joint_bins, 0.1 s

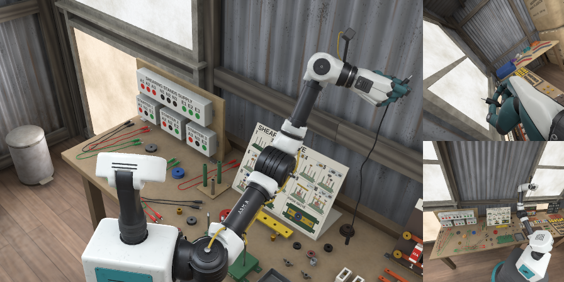R joints 107 26 48 -75 -88 108, 397 -643 708, 44 -86 -26, -89 -45 1, 2, tips 18 34 106, 19 57 108, 7 45 63, -10 43 56, -22 42 51. Torso joints 322. Base. Camera -679 -311 1271, 80 13 -59, 16 -99 0

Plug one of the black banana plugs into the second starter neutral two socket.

128 127 125 127 129 129 0 128 128 128 128 128 128 128 128 128 128 128 128 128 128 128 137 128 128 128
